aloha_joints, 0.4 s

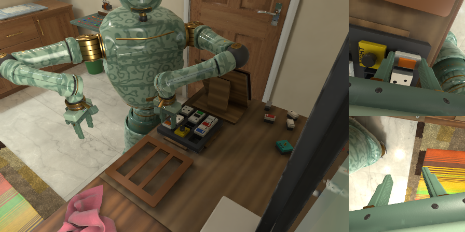R joints 114 78 -103 135 -124 104 148, 381 -319 111, 0 0 -100, 83 -56 0, 57. L joints 108 15 -104 113 -118 92 -164, 404 15 72, -1 1 -100, -81 -58 0, 45. Torso joints 214. Base. Camera 1133 -191 740, -73 24 -64, 31 95 -1
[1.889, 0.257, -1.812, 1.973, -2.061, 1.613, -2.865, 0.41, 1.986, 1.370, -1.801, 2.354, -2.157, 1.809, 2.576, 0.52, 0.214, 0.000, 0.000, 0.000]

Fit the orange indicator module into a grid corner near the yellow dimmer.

[1.869, 0.253, -1.830, 1.966, -2.083, 1.594, -2.853, 0.32, 1.985, 1.369, -1.801, 2.352, -2.156, 1.808, 2.575, 0.52, 0.213, 0.000, 0.000, 0.000]
